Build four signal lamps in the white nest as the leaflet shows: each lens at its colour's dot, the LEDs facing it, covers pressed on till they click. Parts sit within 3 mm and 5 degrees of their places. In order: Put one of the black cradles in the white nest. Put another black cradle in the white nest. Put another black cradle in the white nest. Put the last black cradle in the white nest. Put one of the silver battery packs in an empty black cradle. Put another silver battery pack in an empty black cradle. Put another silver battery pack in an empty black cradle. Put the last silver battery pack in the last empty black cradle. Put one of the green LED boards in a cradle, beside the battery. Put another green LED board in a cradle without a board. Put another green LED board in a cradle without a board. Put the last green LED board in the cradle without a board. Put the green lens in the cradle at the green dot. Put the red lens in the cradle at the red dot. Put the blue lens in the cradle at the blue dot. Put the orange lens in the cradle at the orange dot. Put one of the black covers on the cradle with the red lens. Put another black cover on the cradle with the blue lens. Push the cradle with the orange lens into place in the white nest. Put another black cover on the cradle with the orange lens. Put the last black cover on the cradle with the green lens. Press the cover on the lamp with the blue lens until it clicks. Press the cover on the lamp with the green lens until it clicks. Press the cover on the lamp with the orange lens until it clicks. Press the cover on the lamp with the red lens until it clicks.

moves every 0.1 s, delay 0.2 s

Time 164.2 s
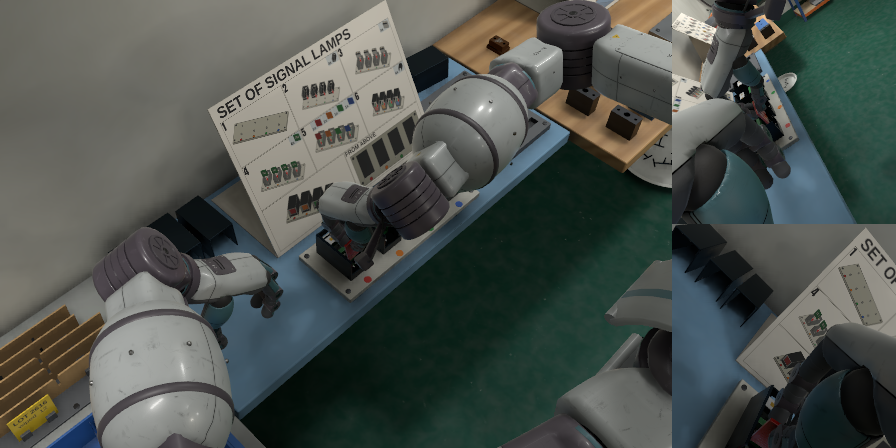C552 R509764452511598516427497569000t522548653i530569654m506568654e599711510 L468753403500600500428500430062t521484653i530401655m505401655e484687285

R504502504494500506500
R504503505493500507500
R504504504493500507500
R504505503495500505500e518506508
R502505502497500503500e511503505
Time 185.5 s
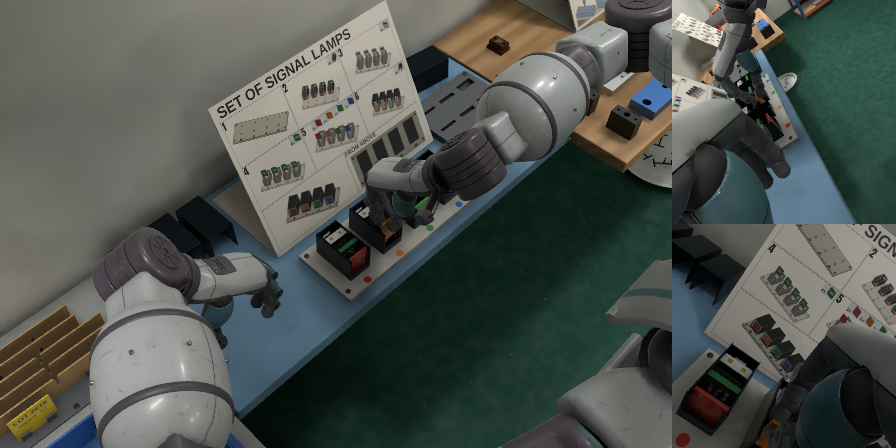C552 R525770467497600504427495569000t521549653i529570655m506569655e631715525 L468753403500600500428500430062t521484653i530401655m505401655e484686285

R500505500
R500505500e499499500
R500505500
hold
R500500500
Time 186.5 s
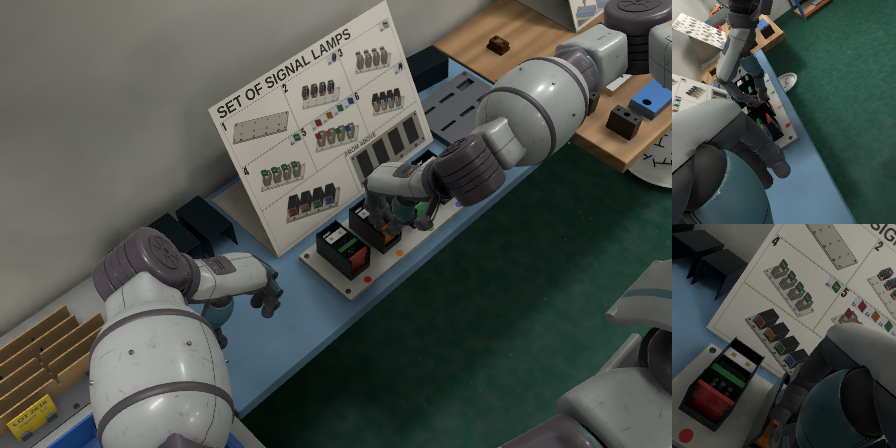C552 R525773467497600504427495569000t521549654i529569654m506569655e631716525 L468753403500600500428500430062t521484653i530401655m505401655e484687285

Rt500507498i500495499m500497499 L495501513t500496500i500503500m500503500
R500498501t500500501i500501500m500501500 L489503526t500495500m500502500
R503489506t500499500 L484504539t500498500i500501500
R507479513i500502500m500501500 L481504546501499499500t500499500i500502500m500501500e482504545
R517478525501501501500t500499499m500501500 L480504549i500501500e483503548
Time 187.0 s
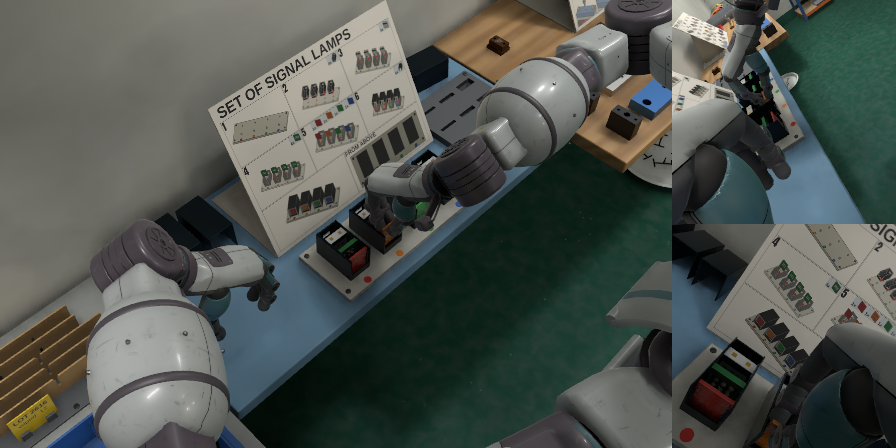C552 R525773467497600504427495569001t521548654i529570655m505569655e631716525 L466753408500600500428500430057t521481653i530403655m505403655e481687290

R527484537502502502500i500502500m500502500 L480504549e485505550
R532492544502502502500t500494500i500505500m500505500 L482504549e488506549
R532497545501502502500t500491500i500508500m500508500 L481504550e490505551
R532500545501502502500t500489500i500510500m500509500 L480504550501499501500e492505552
R531500545502502502500t500489500i501511500m500510500 L479505549501499500500e495505553
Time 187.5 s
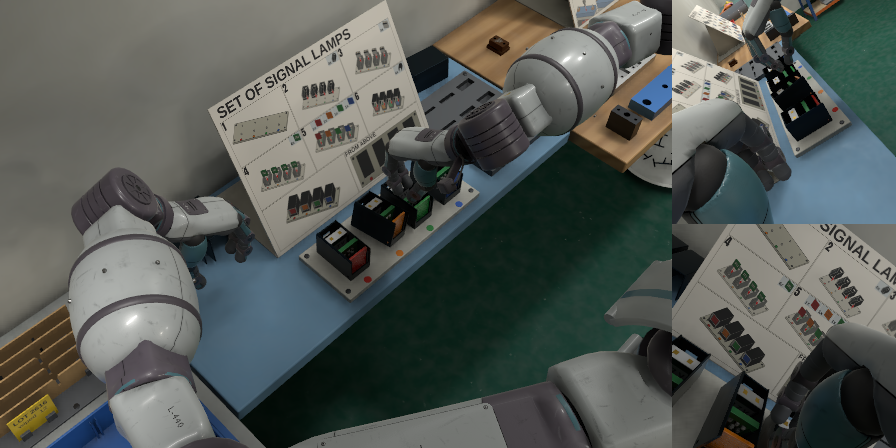C552 R537764484495600507429492570011t521543653i529575655m505574655e655708531 L454756436502600500429502430056t521480653i530404655m505404655e472691321

R531500545502502502500t500489500i501511500m501510500 L480507548e498506554
R532500544502502502500t500489500i500511500m501511500 L482511548e501507554
R533500545502502502500t500489500i500511500m500511500 L487519544501500501500e503510551
R531500545502502502500t500489500i500510500m500511500 L491525538e506514543
R528500547501502502500t500490500i500510500m500509500 L496525525501499501500e505513528
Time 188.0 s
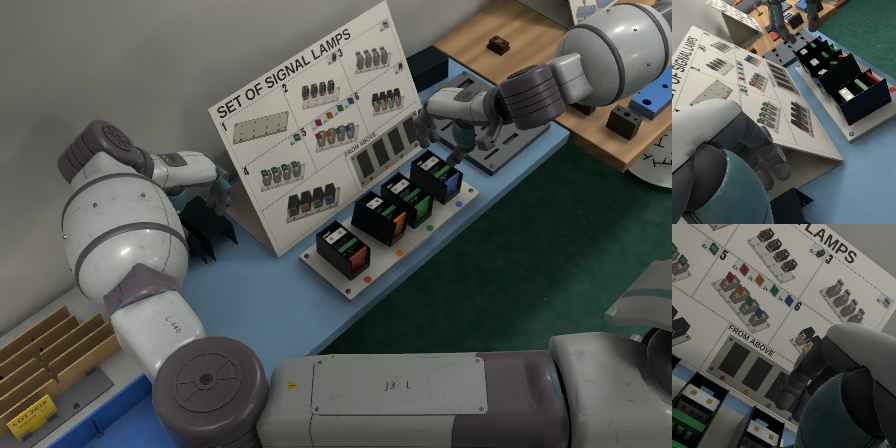C552 R552764506492599510432487572041t521528653i530590655m506589655e679704532 L445760459503600501429503429056t521480653i530404655m505404655e471694345

R526500548502502502500i500505500 L500523513e503510513
R520499550502502502500i500501500 L500513504
R514499551502502502500
R505499553502502502500e513494496 L500499500
R497501553502502502500e501495500
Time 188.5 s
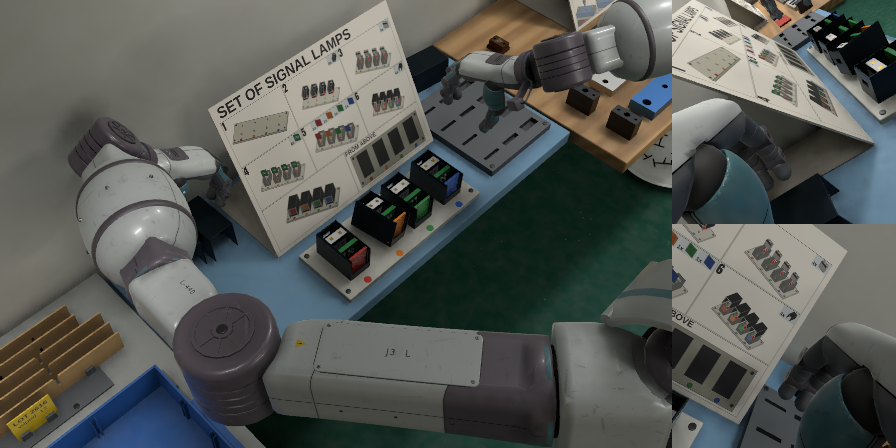C552 R567764534489598514435482574066t521515653i530602655m506601655e704698527 L443771471503600502430503429056t521480653i530404655m505404655e473699359

R487501552502502502500e489498504
R479501550503502502500
R473500547503502502500
R471502545503502502500
R471506542503502503500e468506507
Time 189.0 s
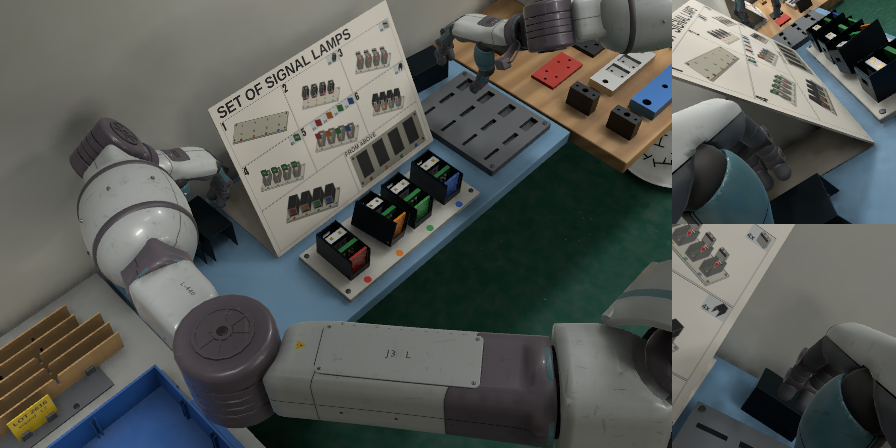C552 R563764559487598517438478575066t521515653i530602655m506601655e701697528 L443771471502600502430503429056t521480653i530404655m505404655e473699359

R473511538503502503500
R480515527
R489518515501501501500
R495512506
hold
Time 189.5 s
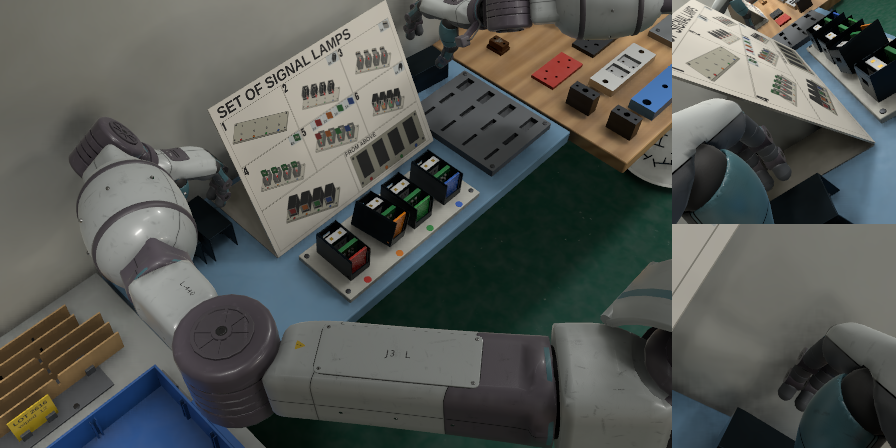C552 R550768580484597521441474576066t521515653i530602655m506601655e686701531 L443771471502600502430503429056t521480653i530404655m505404655e473699359

hold
hold
hold
hold
R502506499501501500500
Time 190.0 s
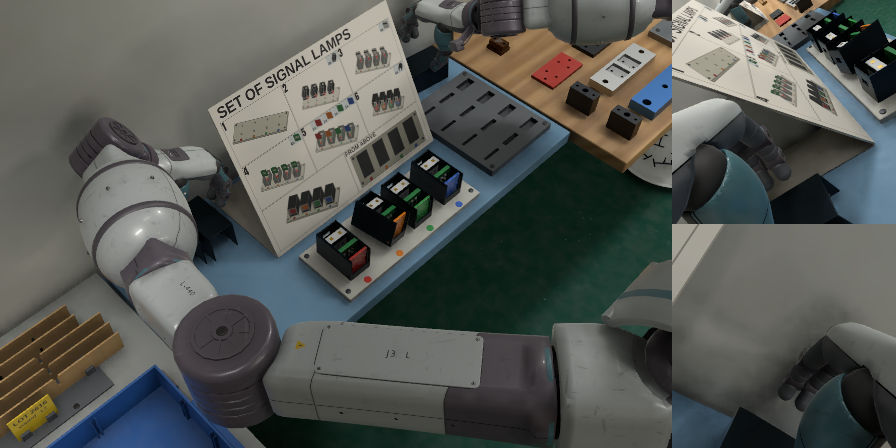C552 R549771582484596521441473576066t521515653i530602655m506601655e685703531 L443771471502600502430503429056t521480653i530404655m505404655e473699359

R503512498
R503516498
R501516498500501501500
R501514499
R500512500e498502500
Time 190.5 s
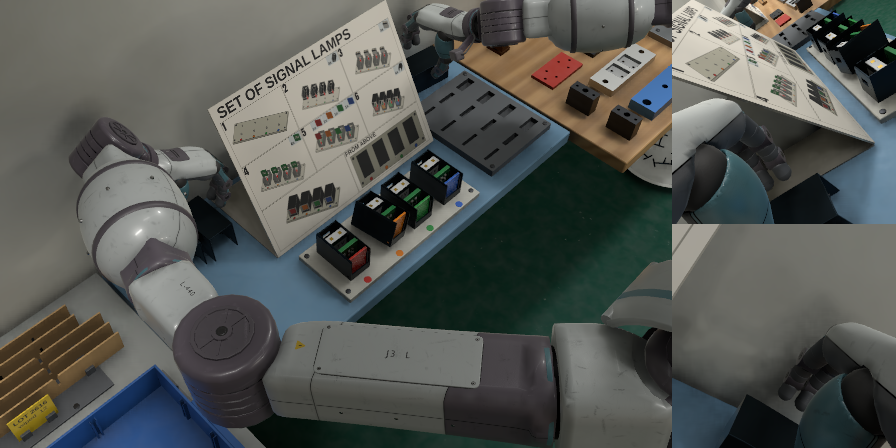C552 R550777581484596522443472577066t521515653i530602655m506601655e685706531 L443771471502600502430503429056t521480653i530404655m505404655e473699359

R500507500
hold
R501501500
Rt501502500i500498500m500498500
Rt501506500i500495500m500494500
Ri500495500
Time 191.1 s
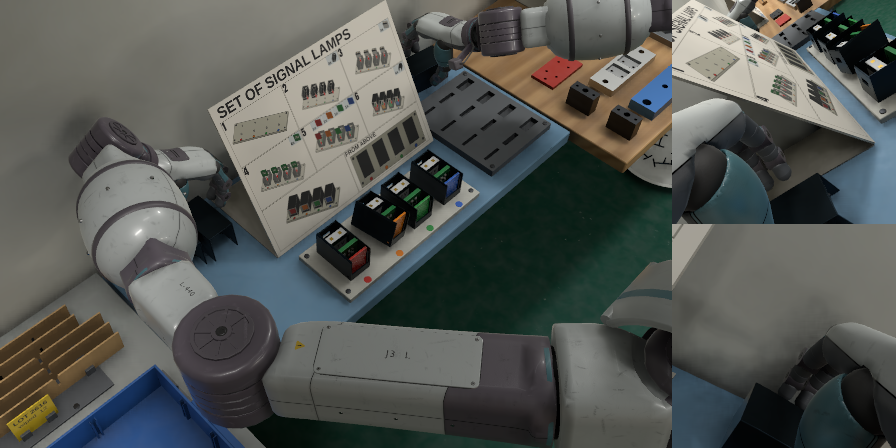C552 R550780581483596523443472577066t521515653i530602655m506601655e684707531 L443771471502600502430503429056t521480653i530404655m505404655e473699359

Ri500495500m500494500
Rt500504500i500495500m500494500
Rt500499500i500495500m500499500
Ri500499500m500498499
Rt500507499i500497499m500497499
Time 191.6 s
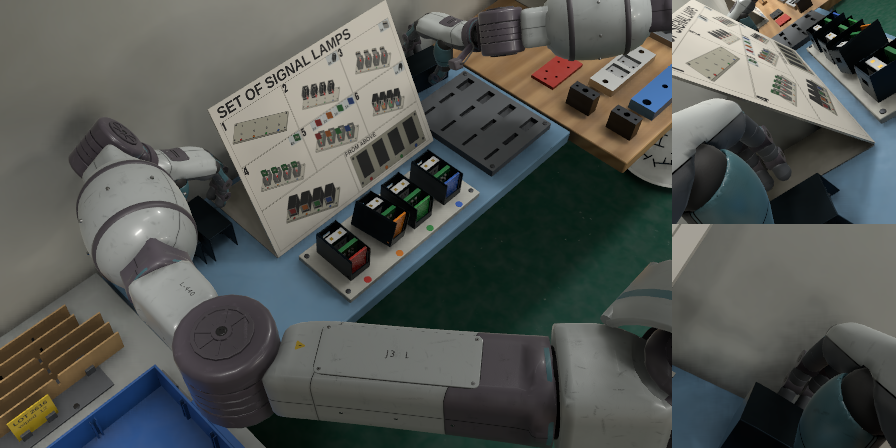C552 R550780581483596522443472577054t522520653i530594655m506594655e684707530 L443771471502600502430503429056t521480653i530404655m505404655e473699359

Rt500515498i500493499m500495499
Rt501519497i500490498m500494498
R500497500m500493498
R500485500t501518497i500489498m500492498
R500471500
R500456499m500493499
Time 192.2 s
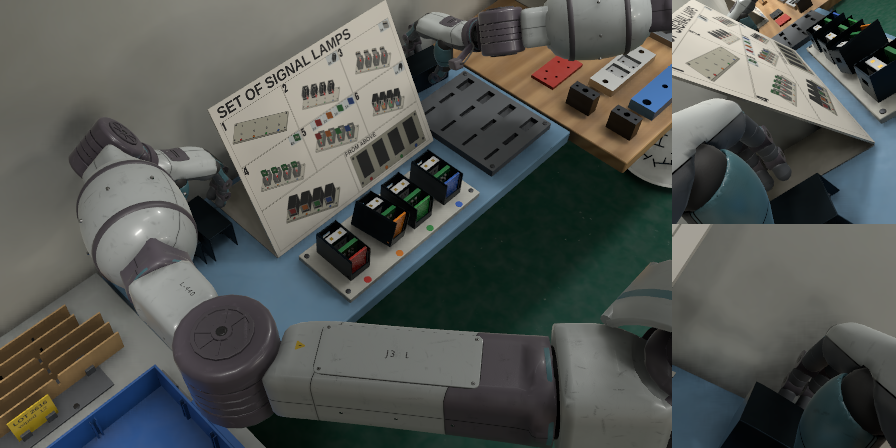C552 R550780581483596522443472577051t522521653i530592654m506593654e684707530 L443771471502600502430503429056t521480653i530404655m505404655e473699359

R502449497500501500500e507478502
R514457485500505500500e514480500
R527471472500510499500e522489497
R535487463499514499500e522495496
R537494461499515500500
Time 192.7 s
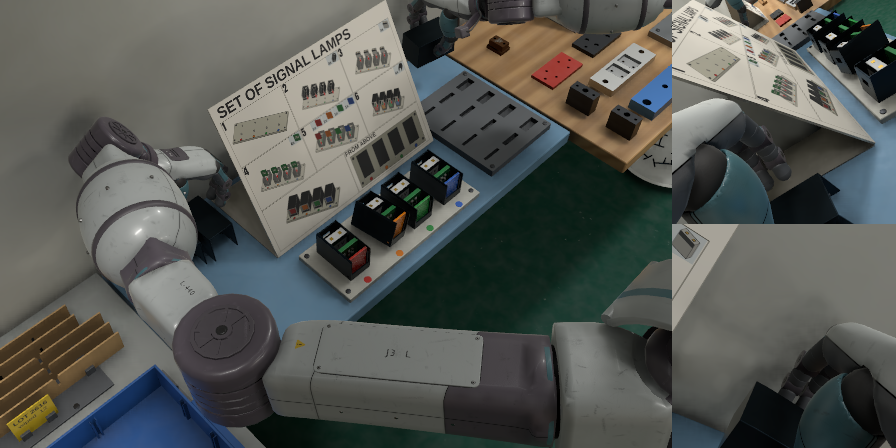C552 R554758577484596524447472580051t522521653i530592654m506592655e692698530 L443771471502600502430503429056t521480653i530404655m505404655e473699359

R536499458500515500500
R533502455500515499500
R523501451499515499500e496502501
R512502448499515498500
R497501446500515498500
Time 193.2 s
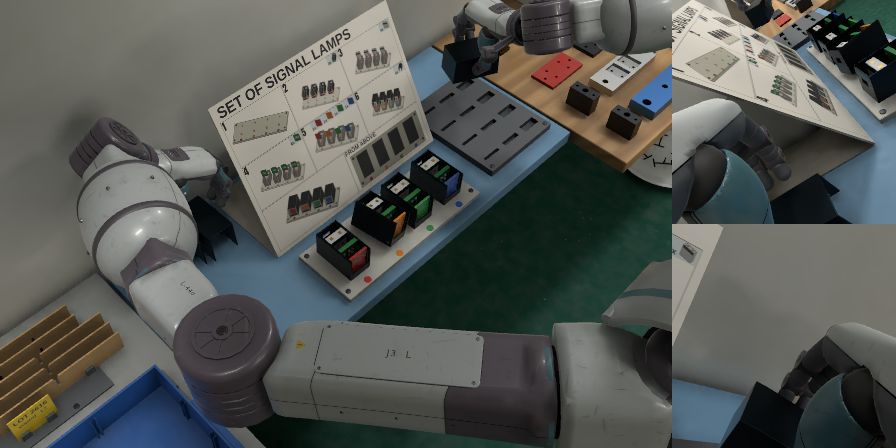C552 R572755555490596527471471591051t522521653i530592654m506592655e700699528 L443771471502600502430503429056t521480653i530404655m505404655e473699359

R485502446499515498500
R474501450499515498500e430518508
R468501455500514498500e423512505
R472501466500511499500e433488505
R480501477500507499500e449464506
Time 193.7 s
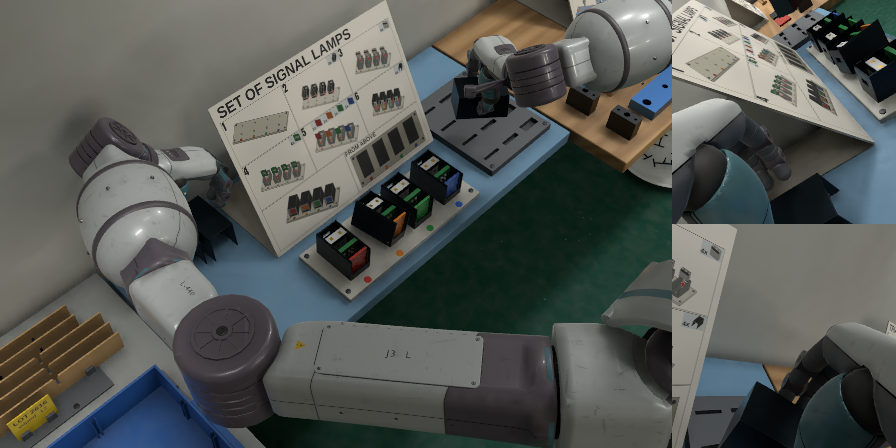C552 R569755530496596528493472596051t522521653i530592654m506592655e679705532 L443771471502600502430503429056t521480653i530404655m505404655e473699359

R485499485500506499500e458457504
R487499486499506499500e460462500
R487500486499505499500e463467498
R482500481499506499500e455465494
R473499472500510500500e437458487
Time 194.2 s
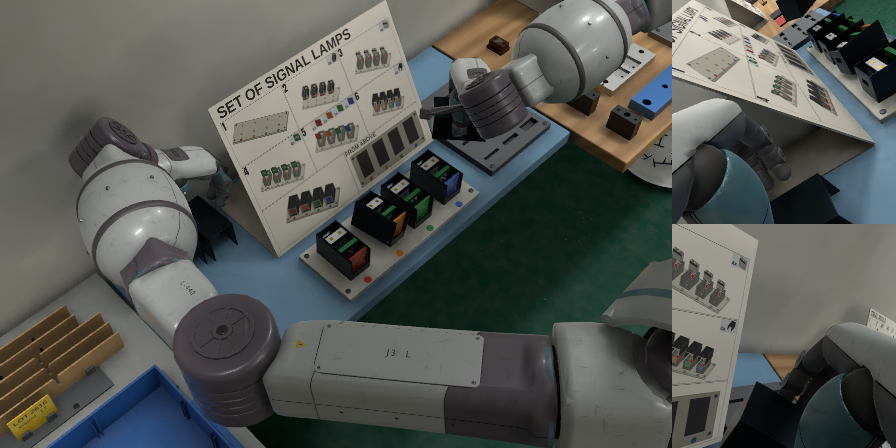C552 R558756518501596528508472596051t522521653i530592654m506592655e652691533 L443771471502600502430503429056t521480653i530404655m505404655e473699359

R465498464500513500500e421456476
R461499460500514499500e420463469
R459498458500514499500e425470464
R460499458499515500500e429472458
R461500458499515500500e433470452
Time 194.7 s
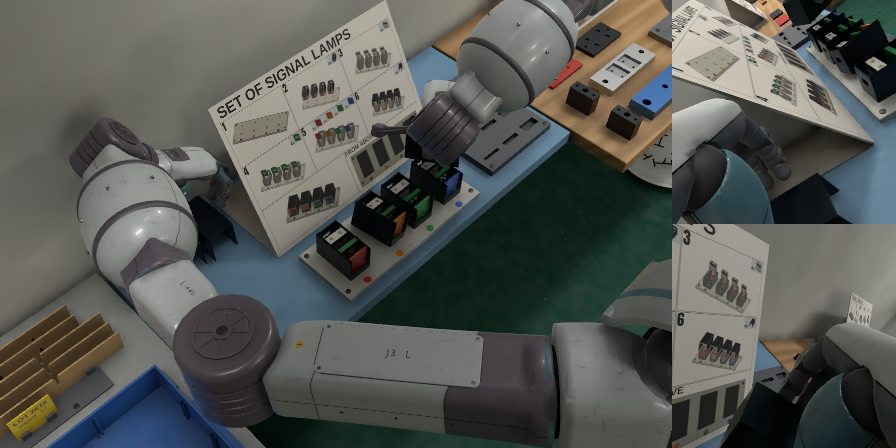C552 R544756503506596527525472593051t522521653i530592654m506592655e618671524 L443771471502600502430503429056t521480653i530404655m505404655e473699359

R461499459499514500500e437472447
R461499458500514500500e442474444
R461500458500514500500e451494450
R460499460500514500500e461521463
R464505462499514500500e465527465
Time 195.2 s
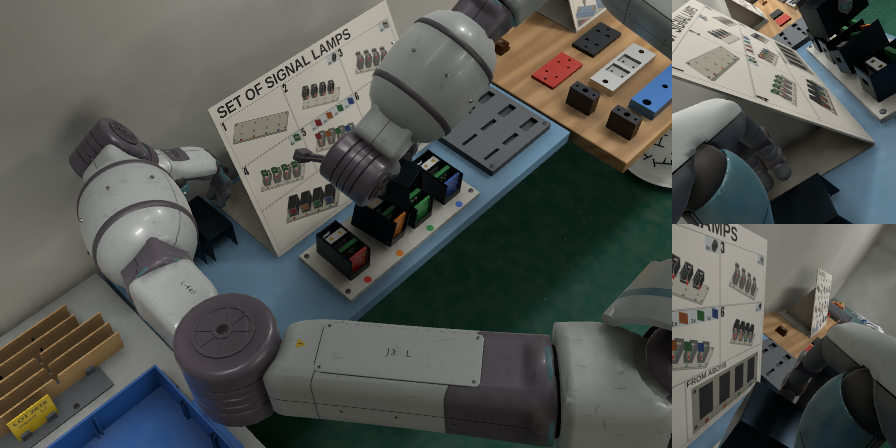C552 R524756481513596525549472582051t522521653i530592654m506592655e583657498 L443771471502600502430503429056t521480653i530404655m505404655e473699359

R468508468499512501500e469517463
R476510475500509501500e477512469
R486512484500506501500e485512480
R494508493500503501500e494505491
hold
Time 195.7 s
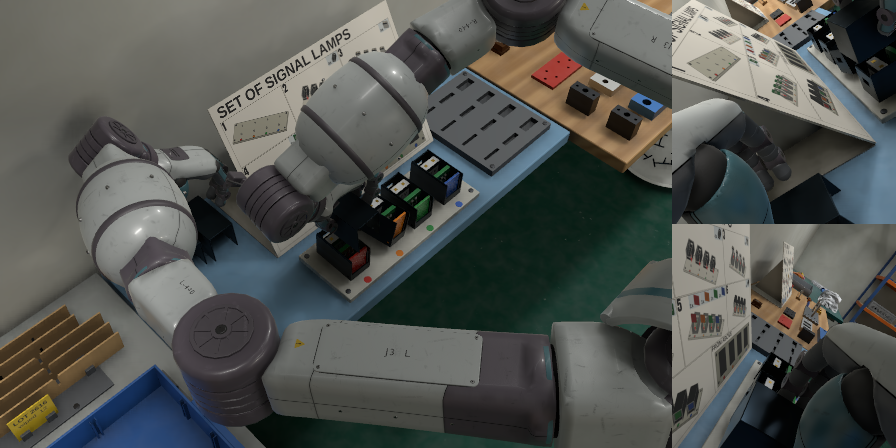C552 R506759462518596521567472568051t522521653i530592654m506592655e565666478 L443771471502600502430503429056t521480653i530404655m505404655e473699359

hold
hold
hold
R500501501
R501503502499500500500
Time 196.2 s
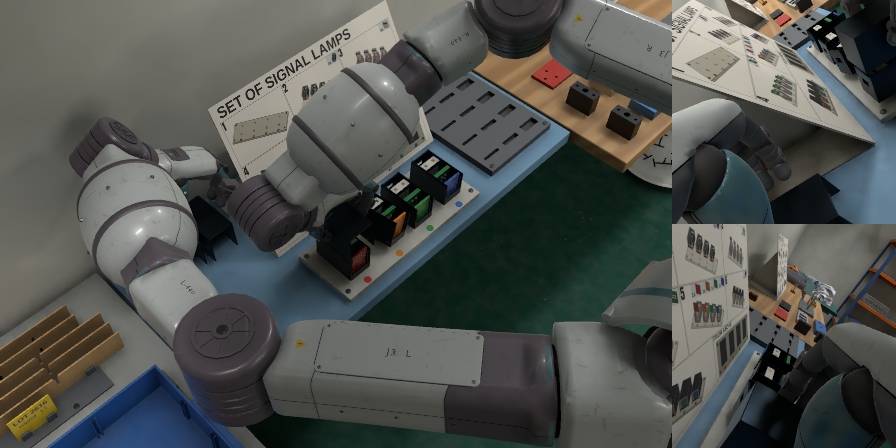C552 R504761460518596520570473567051t522521653i530592654m506592655e563667476 L443771471502600502430503429056t521480653i530404655m505404655e473699359

R502504502499500501500e502507506
R502504502e502505505
R501504501e501500501
R500503501e499495497
R500504500
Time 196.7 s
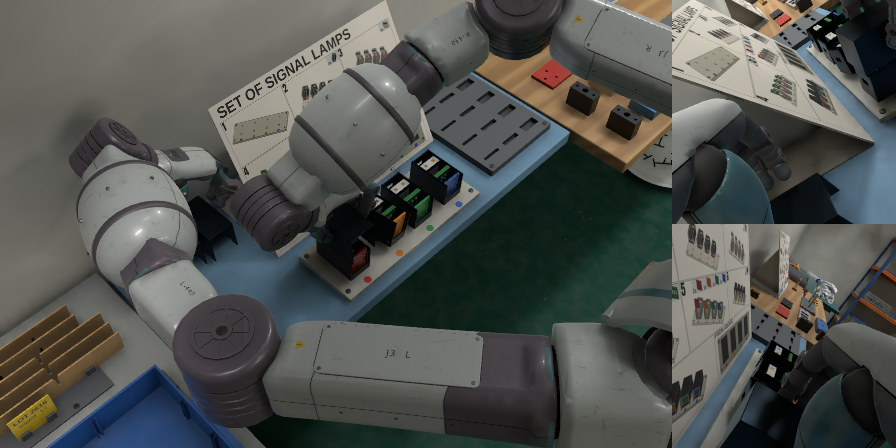C552 R505762461517597520570474567051t522521653i530592654m506592655e564669478 L443771471502600502430503429056t521480653i530404655m505404655e473699359

R501506500
R500506500
R500505500
R500505500e499500498
R500505500e499500498
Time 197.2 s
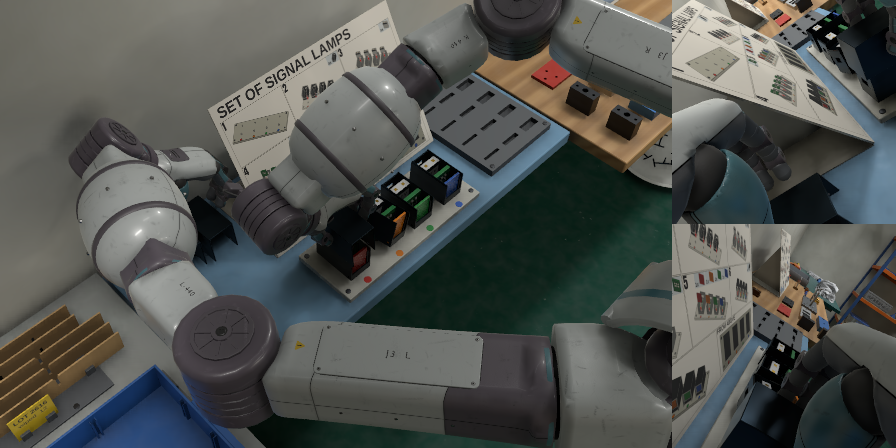C552 R505765461517597520570474567051t522521653i530592654m506592655e563669477 L443771471502600502430503429056t521480653i530404655m505404655e473699359

R500505500e499500498
R500506500e499501498
R500505500e500500499
R500505500e500500499
R500505500
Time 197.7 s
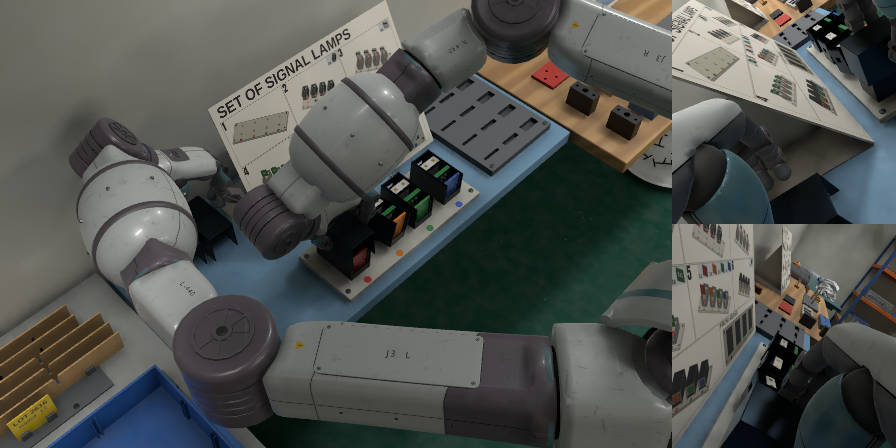C552 R505768461517597520570474567051t522521653i530592654m506592655e563670475 L443771471502600502430503429056t521480653i530404655m505404655e473699359

R499505500
R500506500
R500506500
R500505500
R500505500e499501498
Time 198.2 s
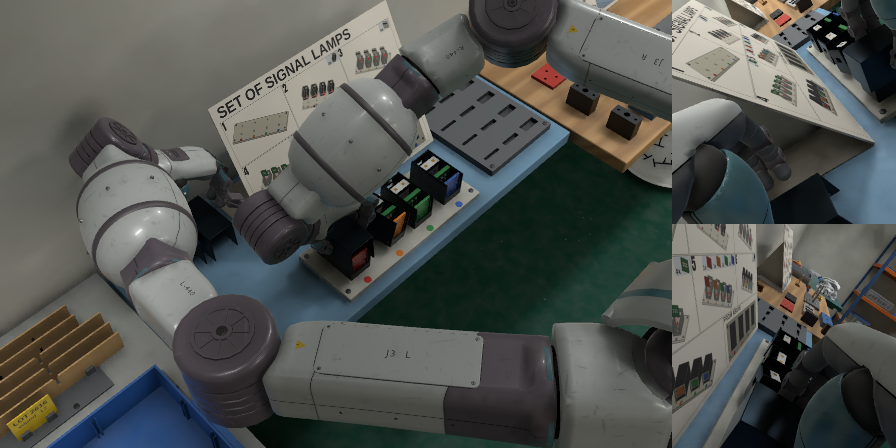C552 R505771461517597520570474567051t522521653i530592654m506592655e562672475 L443771471502600502430503429056t521480653i530404655m505404655e473699359

R501505500e499500498
R500505499e499501498
R500506499e500501499
R500506500
R500505501
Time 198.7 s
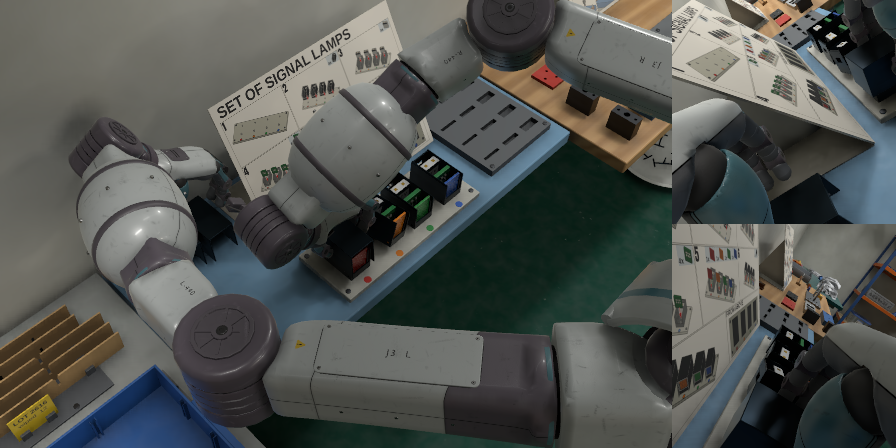C552 R505774461517597520570474567051t522521653i530592654m506592655e562672474 L443771471502600502430503429056t521480653i530404655m505404655e473699359

R500505500
R500505500
R500505500
hold
R500500500500500501500
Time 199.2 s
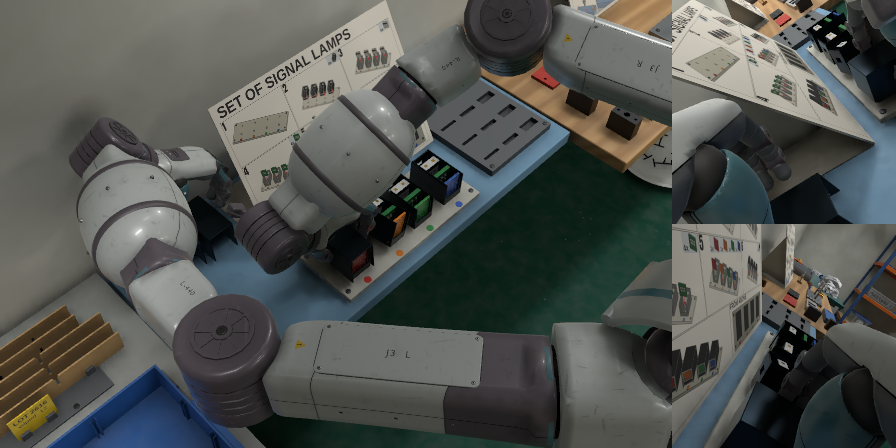C552 R505777461517597520570474567051t522521653i530592654m506592655e561674474 L443771471502600502430503429056t521480653i530404655m505404655e473699359

hold
hold
Rt500512498i500493499m500496499
Rt500503500i500498500m500499500
Rt500499500i500501500m500501500
hold
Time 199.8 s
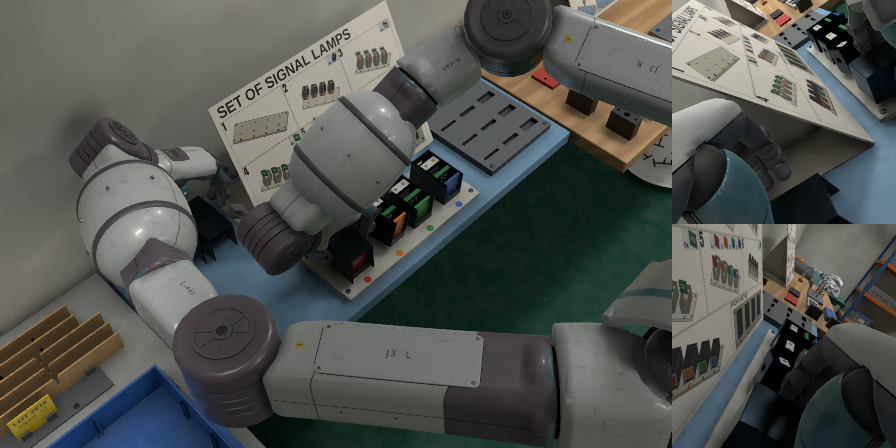C552 R505777461517597519570475567051t522521653i530592654m506592655e561674474 L443771471502600502430503429056t521480653i530404655m505404655e473699359

R500501500i500501500m500501500
Rt500499500i500501500m500501500
Rt500497500i500504500m500504500
Rt500496500i500504500
Rt500498500m500503500
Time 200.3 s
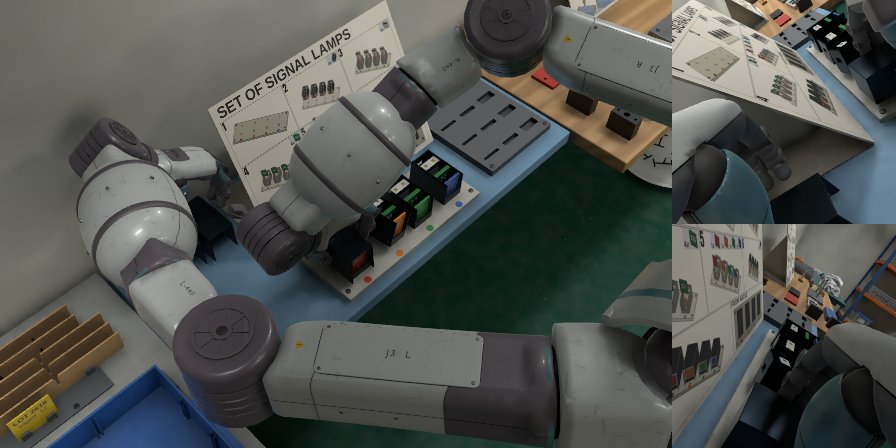C552 R505777461516597519570475567057t522518653i530595654m506595655e561674474 L443771471502600502430503429056t521480653i530404655m505404655e473699359

Rt500501500m500502500
R500496500t500501500i500501500
R500483501
R505472504500498500500
R519469513499492500500e524486535
R532474523497486501500e539494555
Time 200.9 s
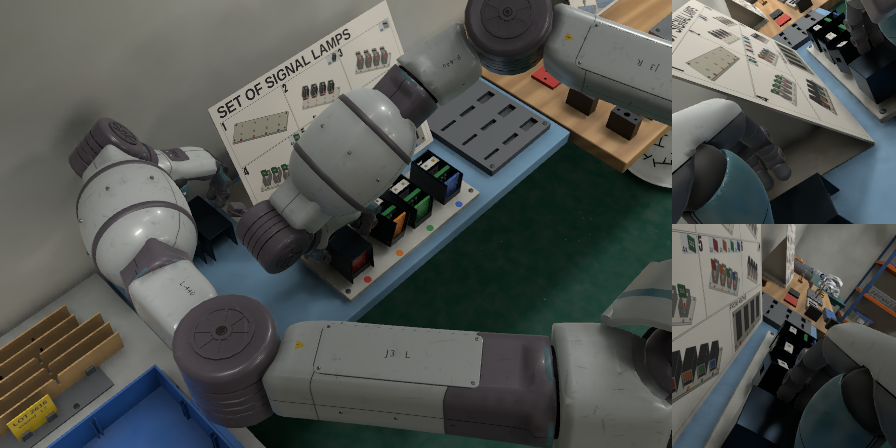C552 R505775461516597520570475567061t522517653i530598654m506599655e562673474 L443771471502600502430503429056t521480653i530404655m505404655e473699359

R540482532497483501500e547498560
R542489534497481501500e548489552
R543495533497481501500e548482544
R543495532497482501500e550478539 L499500499
R544495532497482500500e554479537 L501503501
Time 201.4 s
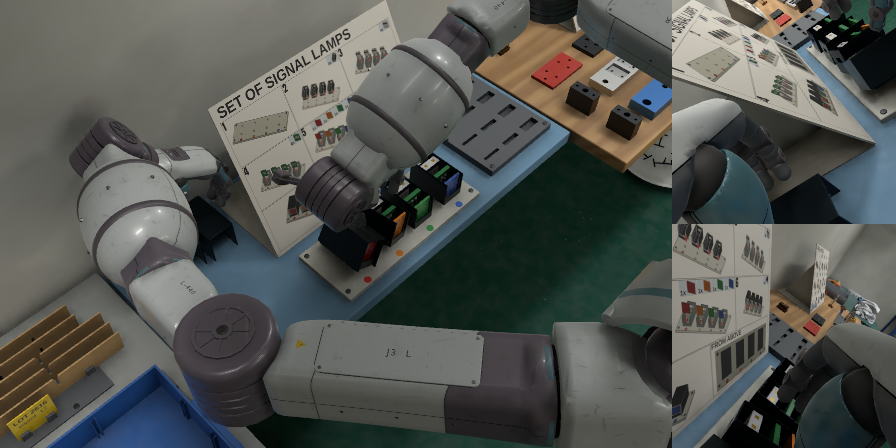C552 R520763473509598519551479583062t522516653i530599654m506599655e581666499 L443771471502600502430503429056t521480653i530404655m505404655e473699359

R544495533497482500500e557480534 L503506504
R543495535497482500500e562478531 L505507506
R543496535497482500500e567480529 L505509505
R544497533497482500500e574486528 L504512502
R542492533497482500500e579485523 L500504502501500500500
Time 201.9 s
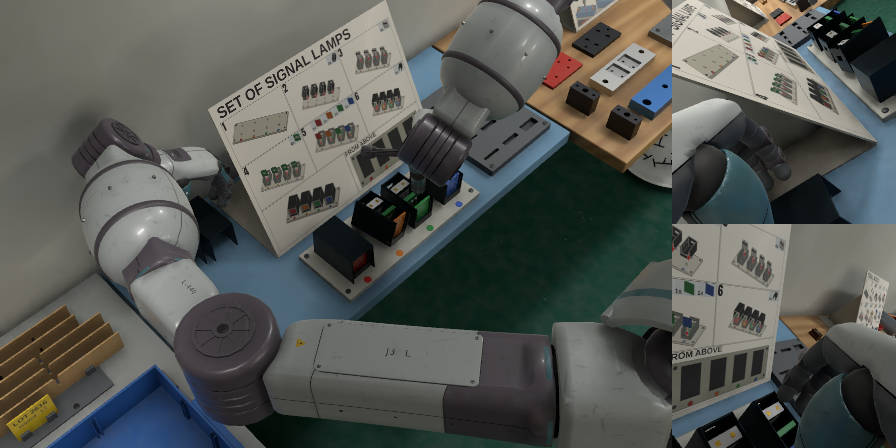C552 R545760492501599515516485598062t522516653i530599654m506599655e619653521 L444774473502600502430503429056t521480653i530404655m505404655e473702360

R544497533497482499500e583491519 L501509500
R543495534497482499500e588493513 L499505500t500503501i500498500m500498500
R543494534497482499500e595498508 Lt500508501i500494500m500494500
R543496533496482499500e598505501 L499502498t500508500
R542495533497482500500e598509493 Lt500507500
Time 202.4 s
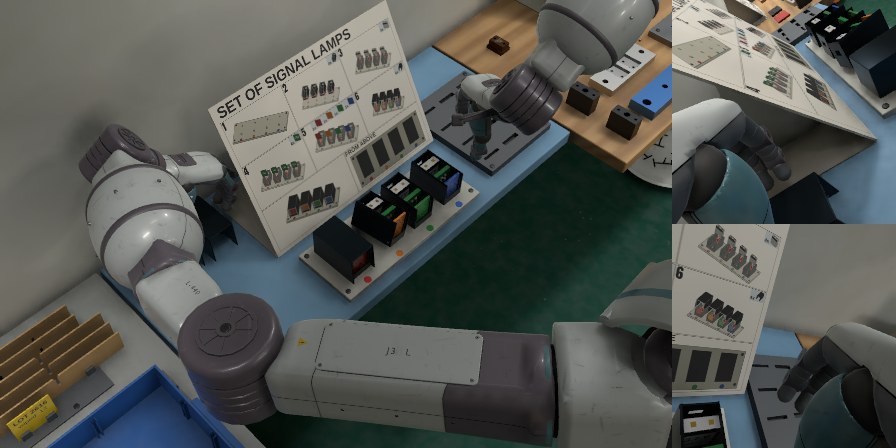C552 R568757510498600509482490598062t522517653i530599654m506599655e664648530 L445777473503600502430503429057t522480653i530403655m505403655e474702361

R541495532497482499500e597516487 L498500498
R541495532497483499500e593522480 L498499498t500501500
R541496532497483499500e588528474 L498500498t500499500
R538496530497484499500e580540472
R535495528498485499500e569550471 L499499500
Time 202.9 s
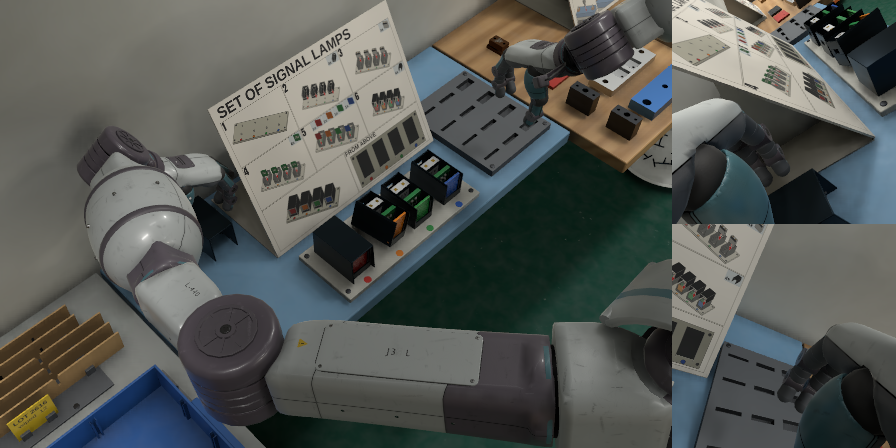C552 R591755526498600503450496587062t522517653i530599654m506599655e714657521 L444777472503600502430504429069t521488654i530398655m505398655e473703360

R530497524499487499500e552547474 L501499502t500499500
R523499519499489499500e536537480 L503501503
R513499511499494499500e519521488 L502499503
L501500501
L500501500
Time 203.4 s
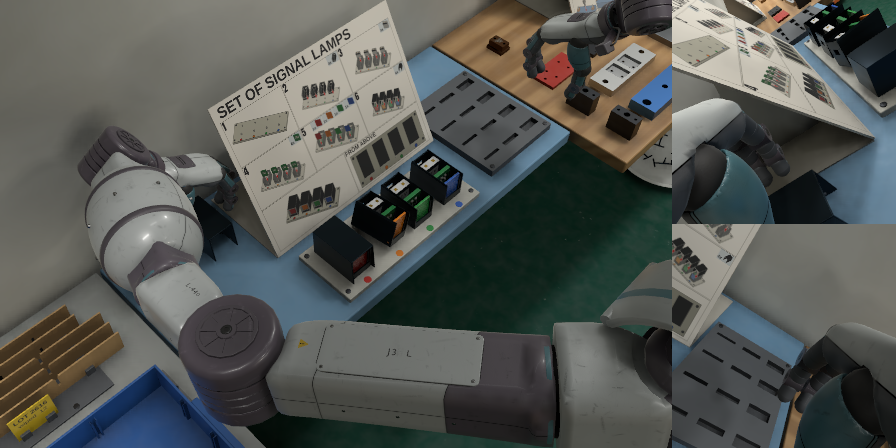C552 R606753539500600500431500572062t522517653i530599654m506599655e738678510 L445776473502600502430503429068t522486654i530398655m505398655e474702361

R499499500
Li500501500m500501500
L499504499t500499500
L498510498t500494500i500504500m500502500
L497510498t500498500i500502500m500502500
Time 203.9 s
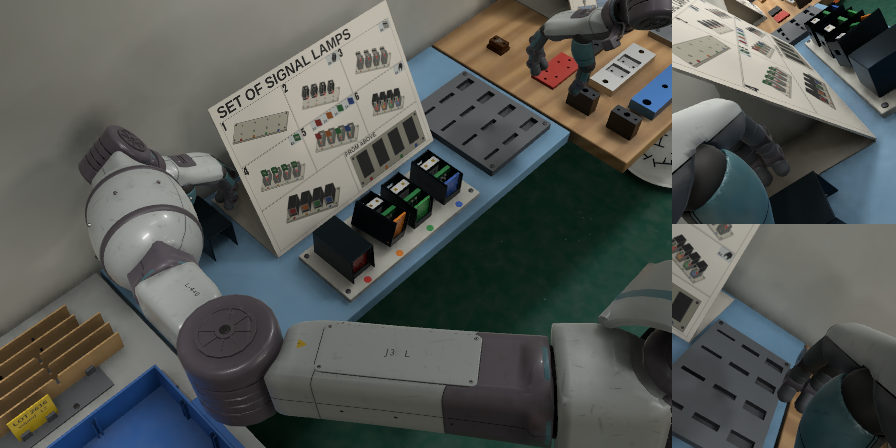C552 R607753539500600500431500572062t522517653i530599654m506599655e738678509 L445777473503600502430504429067t522486654i530398655m505398655e473702361

Lt500498500
L499499499t500493499i500505499m500504499
L500499499t500498500i500502500m500502500
Lt500497500i500504500m500505500
Lt499497500i500505500m500504500
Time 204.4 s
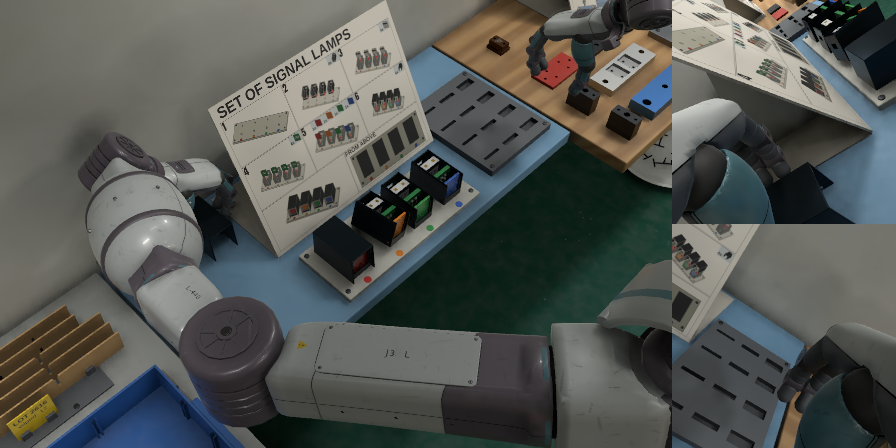C552 R607753539500600500431500572062t522517653i530599654m506599655e738678509 L444779472503600502430504429059t522481653i530402655m505401654e474704361

Lm500505500
Lt500501500i501500500m500505500
Lt500497500i500502500m500501500
Lt501489498i500506499m500502499
Lt501482497i499511498m500503499
L500499500t501482497i500511498m501505499
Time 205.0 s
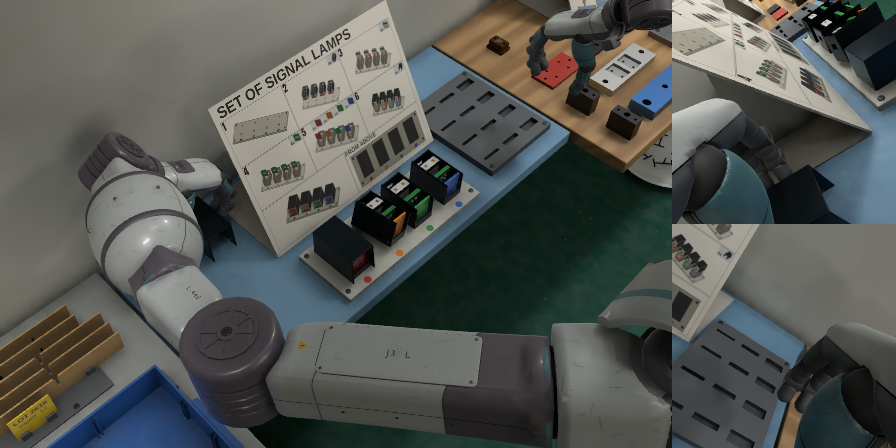C552 R607753539500600500431500572062t522517653i530599654m506599655e738678509 L444779472503600502430504429051t521479653i530407655m505407655e474704361

L498490498t501482497i500513498m501507499
L495477496
L492462493e497481490
L493455490i499512498m500506498e496477488
L502457482e495478474
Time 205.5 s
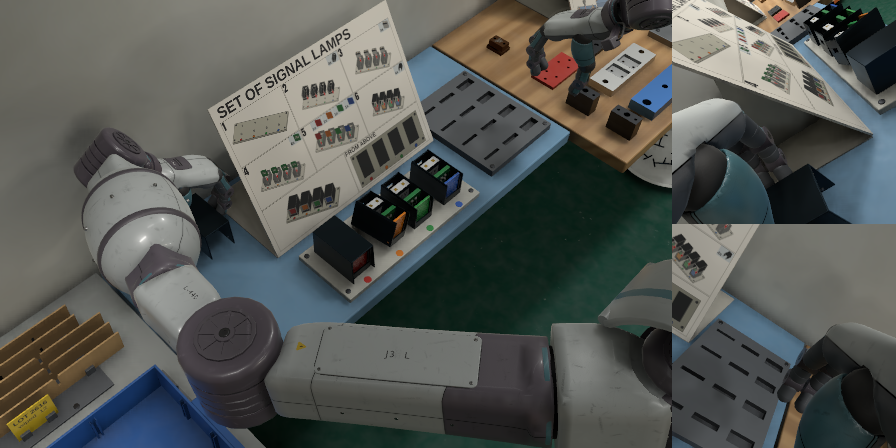C552 R607753539500600500431500572062t522517653i530599654m506599655e738678509 L443775472503600502430504429049t521477653i530408655m506407655e473702360

L514468472e494483461
L524480465e496489450
L531489462e499494446
L537497461500501499500e501496448
L539500463
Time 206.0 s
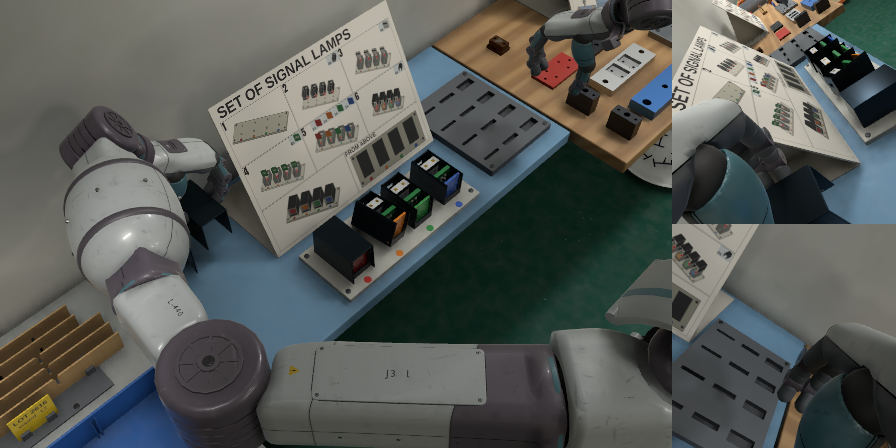C552 R607753539500600500431500572062t522517653i530599654m506599655e739678509 L446756460502600503430503429049t521477653i530408655m506407654e471692343

L543501470
L547501479
L550501491e503496481
L552501502
L551500513500501499500
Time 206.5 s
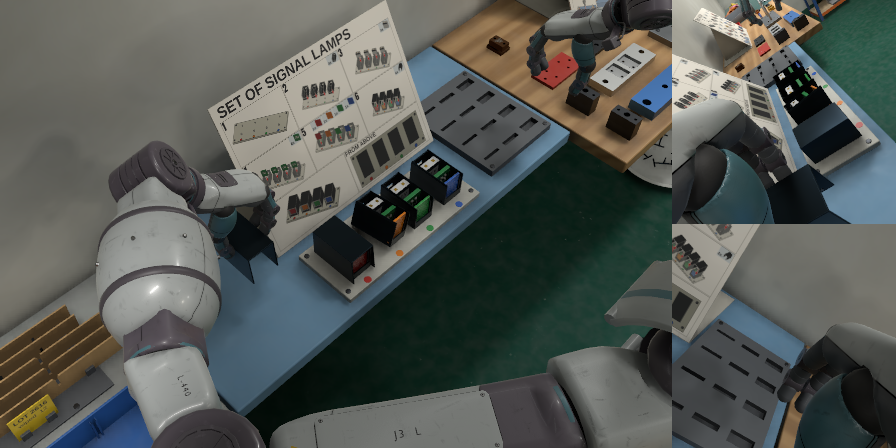C552 R607753539500600500431500572062t522517653i530599654m506599655e739678509 L471755443502600503429503429049t521477653i530408655m506407654e473690317

L548501521
L544500528e496499525
L543501532e496499531
L542500533500501500500e496499534
L541501533e497500536
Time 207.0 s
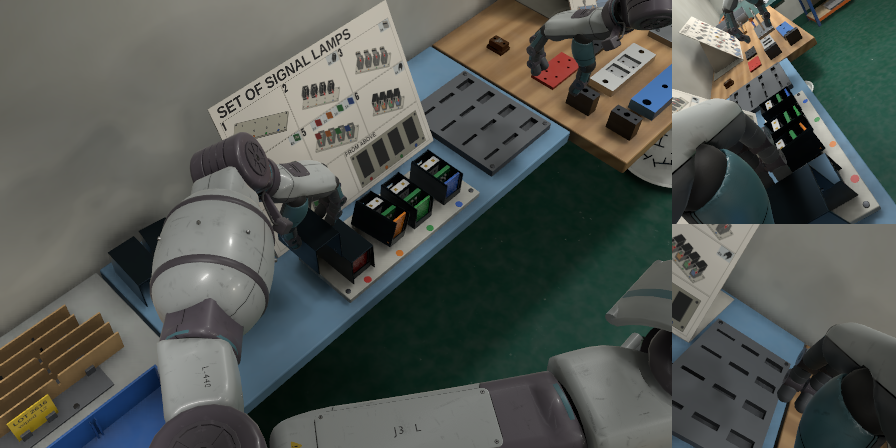C552 R607753539500600500431500572062t522517653i530599654m506599655e738677510 L496755452502600502429503430049t521477653i530408655m506407654e471690327

L540502532e498500535
L537504529e500501534
L528509523e501505528
L518511516e501505519
L509510507
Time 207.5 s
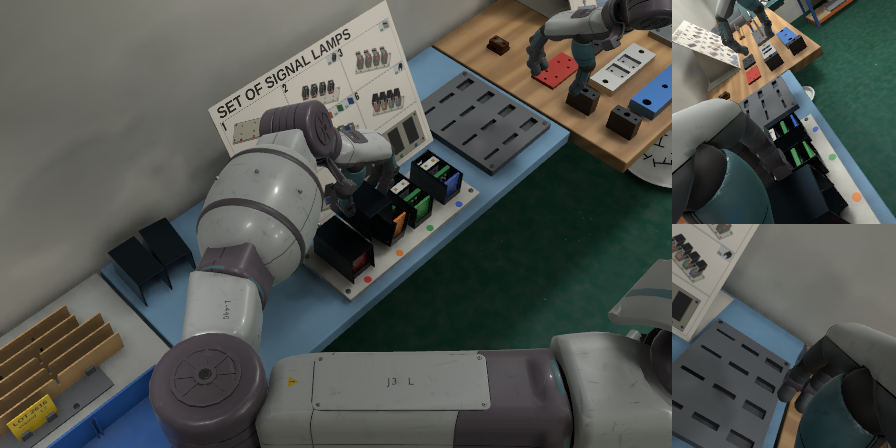C552 R607753539500600500431500572062t522517653i530599654m506599655e738678510 L515756468502600502428503430049t521477653i530408655m506407654e470690342

hold
hold
hold
L507493506
L514486513
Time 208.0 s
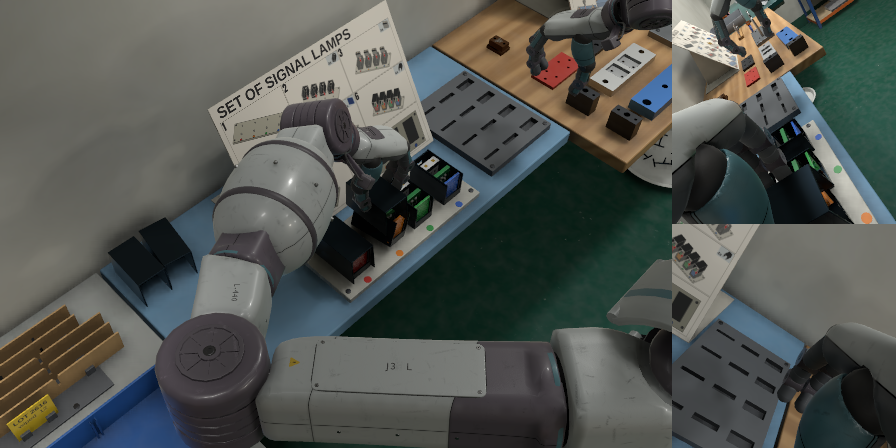C552 R607753539500600500431500572062t522517653i530599654m506599655e738678510 L520760472502600502428503430049t521477653i530408655m506407654e471691347

L525488524
L534495533501500500500e505496540
L539499537e507496545
L539500537502500500500e509497545
L538501535e511499544
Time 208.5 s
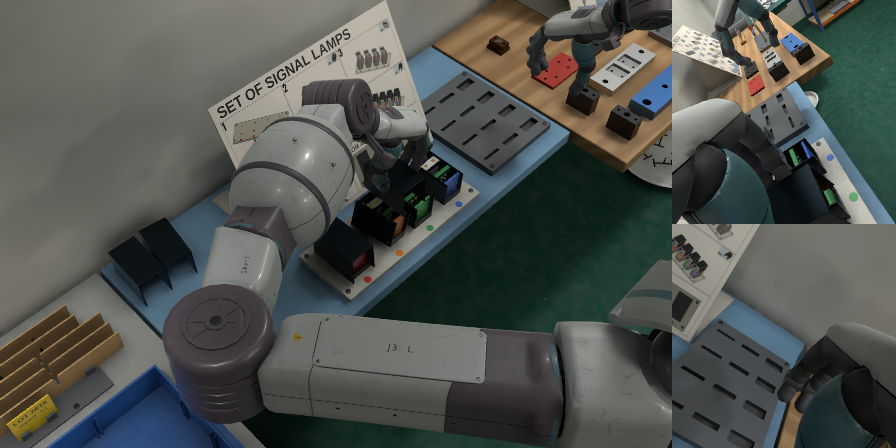C552 R607753539500600500431500572062t522517653i530599654m506599655e738678510 L532756483502600503428504430049t521477653i530408655m506407654e473689364

L534502532e512501540
L525506524e510503530
L516511515e507507519
L507508507e503505508
L502503502e501501502
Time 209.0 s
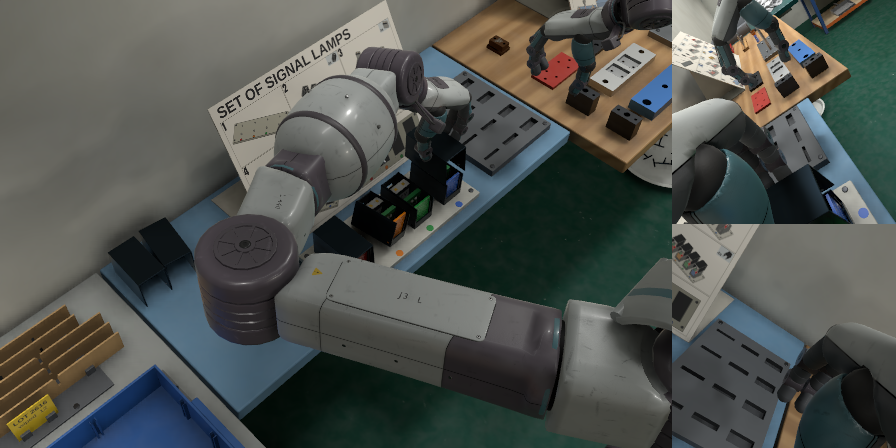C552 R607753539500600500431500572062t522517653i530599654m506599655e738678510 L549758500502600504428504431049t521477653i530408655m506407654e478690382

hold
hold
hold
L499502500
L499504500500500499500
